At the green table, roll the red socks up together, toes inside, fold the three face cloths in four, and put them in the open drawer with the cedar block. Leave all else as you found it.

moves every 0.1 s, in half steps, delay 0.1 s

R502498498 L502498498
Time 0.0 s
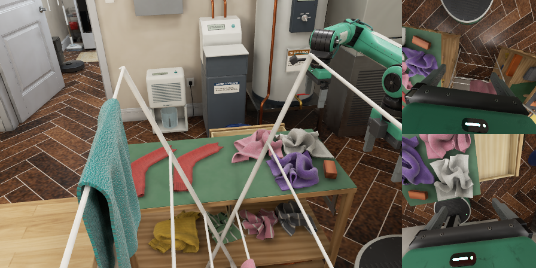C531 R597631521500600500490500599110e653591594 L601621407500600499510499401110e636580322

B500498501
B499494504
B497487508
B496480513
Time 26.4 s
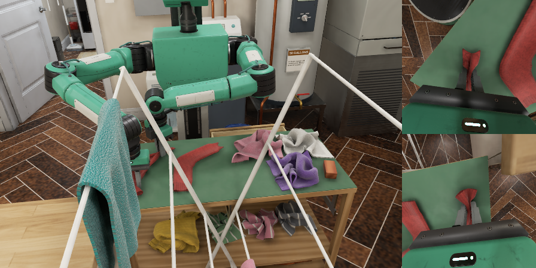C531 R439669451500600500401500490011e373598515 L454671496500600500567500426011e545607515

hold
hold
hold
R502498502500500500497 L502498502500500500497
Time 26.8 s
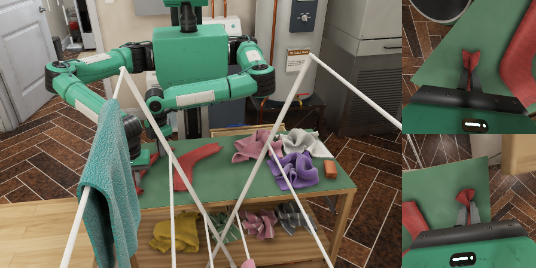C531 R439669451500600500401500490008e373598515 L454671496500600500567500426007e545607515

hold
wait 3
R502498502500500500508 L502498502500500500508
hold
hold
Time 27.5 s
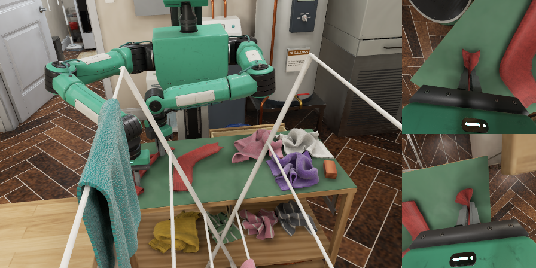C531 R439669451500600500401500489006e373598515 L454671497500600500567500425006e545607515

hold
hold
R504484503 L504484501
R508468502 L508470502
R510462502 L509464504
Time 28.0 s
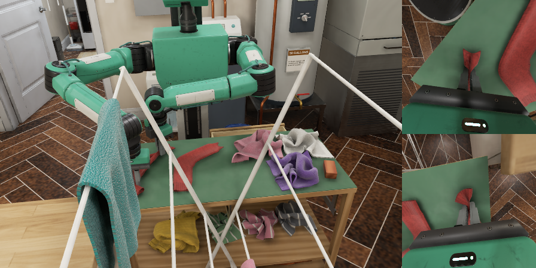C531 R439666451500600500401500489006e373597515 L455668496500600500567500425006e546605515

R509464504 L509466504
R508462502 L510464502
R508466502 L510466502
R505478503 L505478503
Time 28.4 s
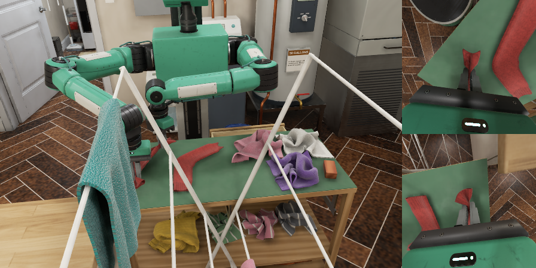C531 R441659451500600500401500489006e374594515 L457660497500600500567500425006e548602515

R504492503
hold
hold
R505498503 L508498502
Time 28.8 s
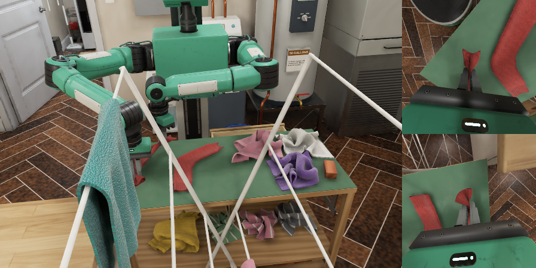C531 R441658451500600500401500489006e374593515 L457660497500600500567500425006e548601515

R525498505500502500500 L532498504
R549498508500504500500e534494485 L556498505500504500500e554496505
R563498509498506500500 L570498508500506502500
R563496511 L570498508
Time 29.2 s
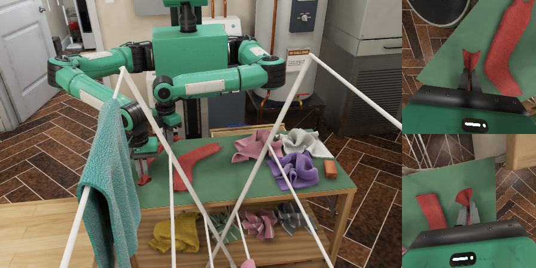C531 R450658452500600500400500492006e380592513 L467660497500600500565500424006e558600516

R559498512500504500500 L568498508500504500500
R557498510500506500500 L566498507500506498500
R559498510500506500500 L568498506
R561498511500504500500 L568498506500504500500
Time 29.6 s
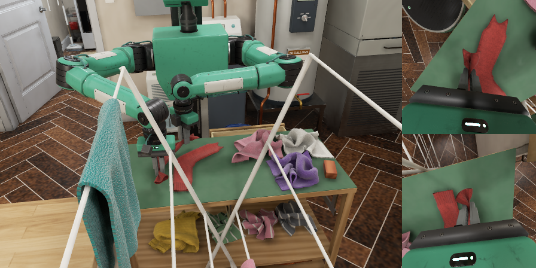C531 R463658454500600500400500496006e388592510 L481660498500600500563500422006e572601519

R559498510500504500500 L568498508500506500500
R557498510500504500500 L566500507
R543504507 L548506506500502500500
R528512504498502500500e528506492 L530512504500502500500
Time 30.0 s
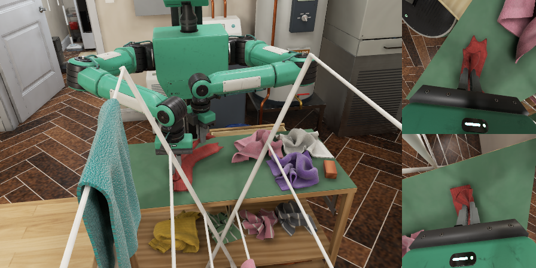C531 R475659456500600500400500498006e397593507 L495660500499600500560500420006e585602524

R520516502e522506494 L522516504500502498500
R520514504e522506494 L520514504
R513508505 L514508503
hold
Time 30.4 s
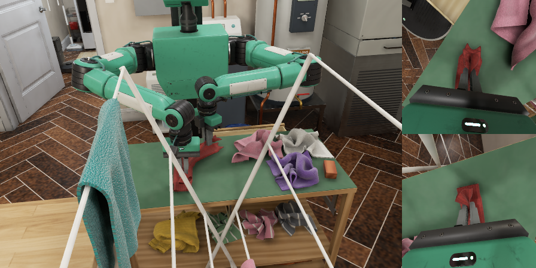C531 R479662456500600500400500499006e401593506 L499663500500600500560500420006e588603525

R500498502
hold
hold
R500498502500502500500
hold
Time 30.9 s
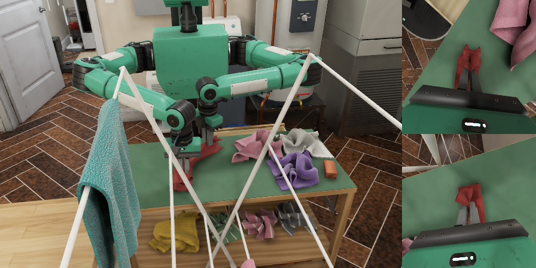C531 R479662456500600500400500499006e401593506 L499663500500600500560500420006e588603525

L498498502
hold
hold
hold
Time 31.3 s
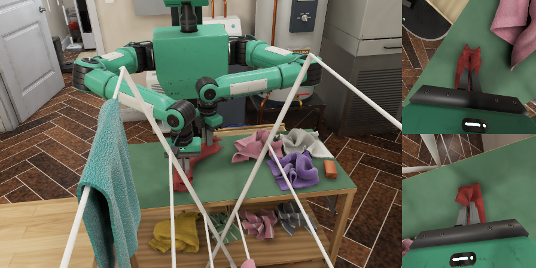C531 R479662456500600500400500500006e401593506 L499663500500600500560500420006e588603525

R498506502 L499508504
R496514501 L499516504
R496520501 L499520504e500504500
R498518502 L499518504e500504500
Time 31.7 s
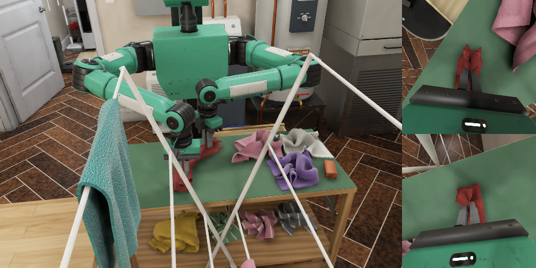C531 R478665456500600500400500500006e400595506 L498667500500600500560500420006e588604525

R499510504 L499508504
hold
R500498502
L500500502
hold
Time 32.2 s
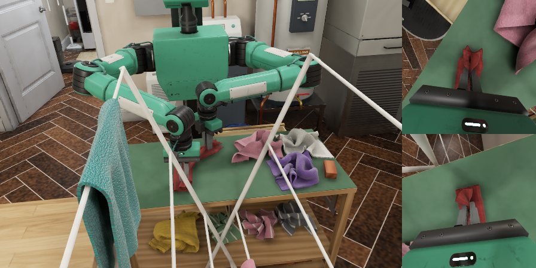C531 R478666456500600500400500500006e400596506 L498668501500600500560500420006e588605525

hold
R500498502
R498500502
hold
R500498502
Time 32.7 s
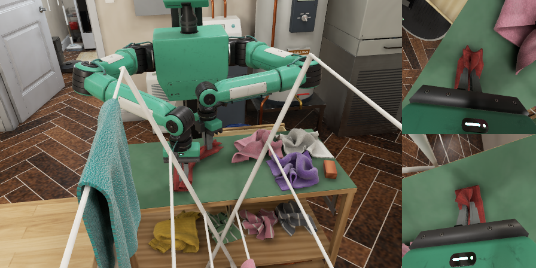C531 R478667456500600500400500500006e400596506 L498668500500600500560500420006e587605525

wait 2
R500498502500500500540 L500498502500500500540
R500498502500500500540 L500498502500500500540
R500498502500500500540 L500498502500500500540
R500498502500500500540 L500498502500500500540
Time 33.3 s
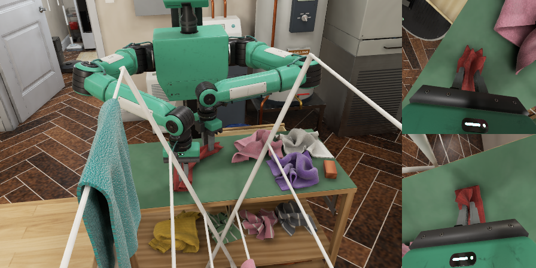C531 R478667456500600500400500499006e400596506 L498668500500600500560500420046e587605525

R500498502500500500540 L500498502500500500526
R500498502500500500540
R500498502500500500540
R502498502500500500528
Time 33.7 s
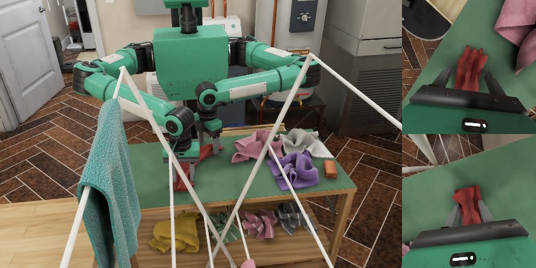C531 R478667456500600500400500499063e400596506 L498668500500600500560500420080e587605525

hold
hold
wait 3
R500496502
R500490502e504496499 Le500500500
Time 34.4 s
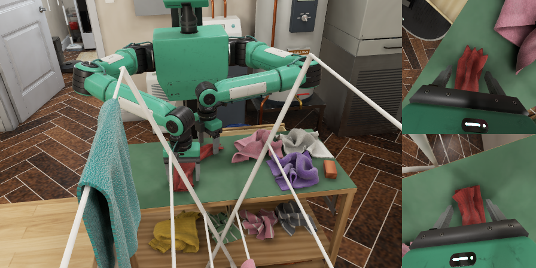C531 R478667456500600500400500499080e400596506 L498668500500600500560500420080e587605525

R500486502e504490499 L500500502e500498500
R500482502e504488499 Le500496498
R500480502e504486499 Le500494498
R500476502e504482499 Le500492498
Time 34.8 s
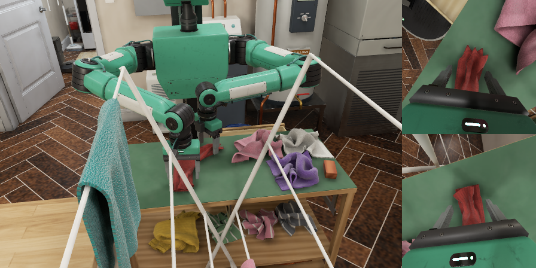C531 R478663456500600500400500499080e400592506 L498668500500600500560500420080e587603525

R500472502e504478499 Le500490498
R500468502e502476498 Le500488498
R500466502e505472497 Le498488498
R500464502e505468497 Le498486498
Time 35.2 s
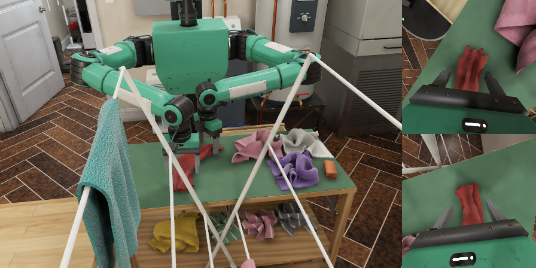C531 R478656455500600500400500499080e400586506 L498668500500600500560500420080e587600524

R499464504e504468499 Le498486500
R500460502e504468499 L500500500e498486500
R500458502e504464499 Le498486500
R502456502e504462499 Le498482500
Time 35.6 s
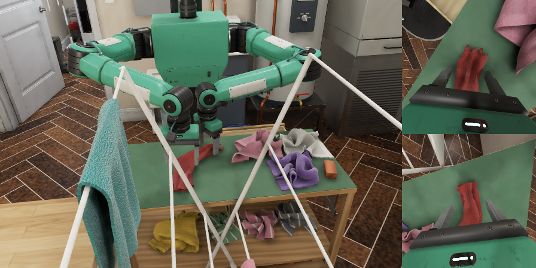C531 R478648455500600500400500499080e400578506 L498668500500600500560500420080e587597524

R501454504e504462499 Le496482499
R500454502e504462499 Le496484499
R500454502e504460499 Le496484499
R500452502e504460499 Le496482499
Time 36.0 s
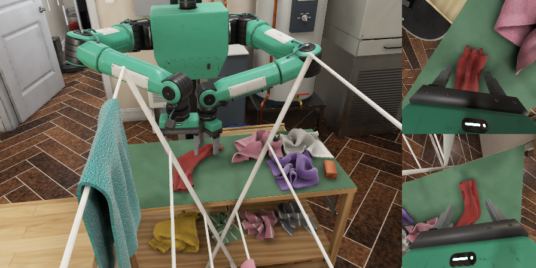C531 R478638456500600500400500499080e400568506 L498668500500600500560500420080e586592524

R500454502e504462499 Le496484501
R500452502e504462499 Le496484501
R500456502e504462499 Le496484501
R500458502e504464499 Le494482501
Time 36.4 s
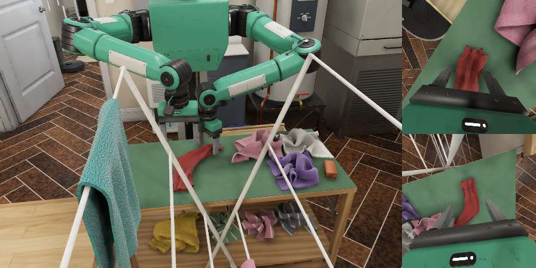C531 R478629456500600500400500499080e400559506 L498668500500600500559500420080e585588524

R500458502e504464499 Le494482501
R499458504e504464499 L500498502e494484501
R499460504e504466499 Le496484501
R502464502e507468497 Le496486501
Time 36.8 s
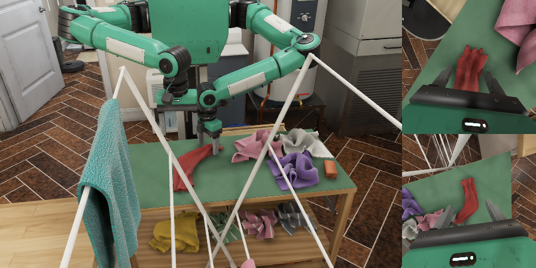C531 R477620456500600500400500499080e400550506 L498668500500600500559500420080e583584524

R502466502e507468497 Le493486503
R500468502e505468497 Le493482503
R500472502e505474497 Le493484503
R500476502e507482497 L500496502
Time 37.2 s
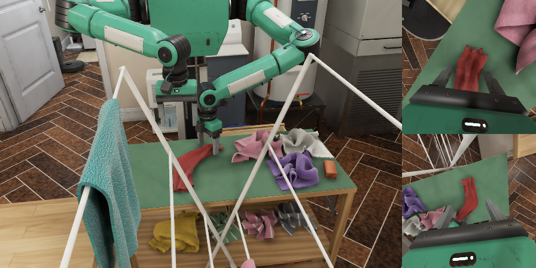C531 R478613456500600500400500499080e400543506 L498668500500600500559500420080e582581525

R500480502e506486499 Le498494502
R500482502e504488499 Le498494502
R501484504e504492499
R501488504e504496499
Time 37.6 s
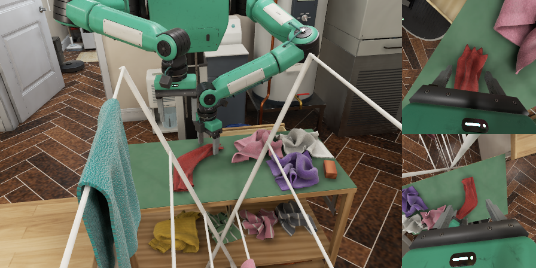C531 R478610456500600500400500499080e400539506 L498668500500600500559500419080e581579525

hold
R500496502
hold
hold
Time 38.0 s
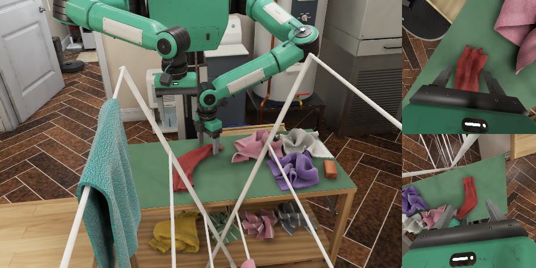C531 R478610456500600500400500499080e400539506 L498668500500600500559500419080e581579525

R475500523495502493500 L498496500503500495500
R451502547489506485500 L494496499509500487500
R437502557488508481500 L490496498511500484500
R437502557488508481497 L490496500511500484503
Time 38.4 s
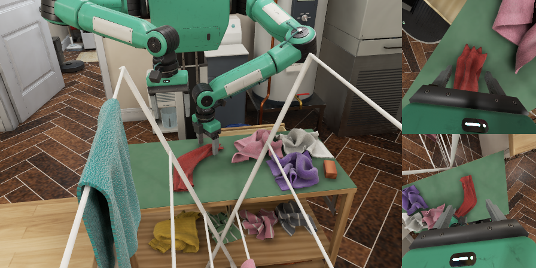C531 R469610463508599493400509503080e384539511 L497668500508600506559500420080e576578523

R442502555490508482500 L494498499511500486500
R446502554490506482500 L496498497511498486500
R446502554489506483500 L496498497511498484500
R444500556489508483500e411512563 L495496497511500484500
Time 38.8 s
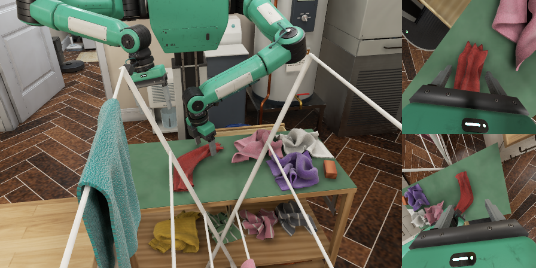C531 R456611474521596483403522507077e361541523 L496668499519597515560500420083e567579520

R444500556488508481500e412514572 L493496496511500484500
R446500556488508481497 L494496499511500486503
R446502556489508483497 L494496499509500486500
R448504555490508482500 L496498497509500486500
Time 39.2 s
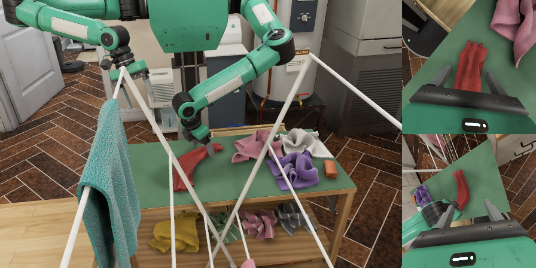C531 R443612486532591473407536510074e342545540 L494667498530593523560500420086e557579518

R463510552488506477500 L498502500506500491500
R475518550489506473500 L502504500
R482522549490508471500 L504506501
R484524550488508471500 L504508501
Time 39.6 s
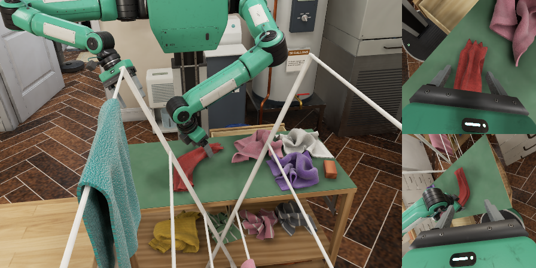C531 R436616496547580463417554511074e329553560 L494668497533591525560500420086e554580518

R481522551488508471500 L502508502
R482520547489506473500 L502506502
R490512531493504484500
R500502512
